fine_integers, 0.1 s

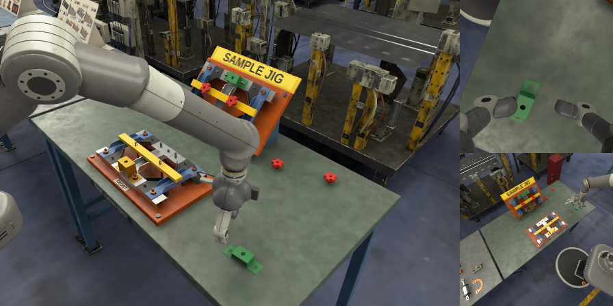R 395 -495 89, -1 5 -100, 100 4 -1, 48, tips 0 -37 158, 30 125 157, 0 34 160, -30 123 159. Base. Camera -210 -727 812, 75 29 -60, 37 -93 1
39473,-49482,8878,-21492,-22373,-390,4798,0,-3681,15776,3034,12453,15681,0,3447,16009,-3034,12286,15870,0,0,0

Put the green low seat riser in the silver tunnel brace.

37847,-53298,6759,-24363,-19655,6,4764,0,-3669,15782,3034,12459,15674,0,3457,15999,-3034,12516,15669,-16,0,5
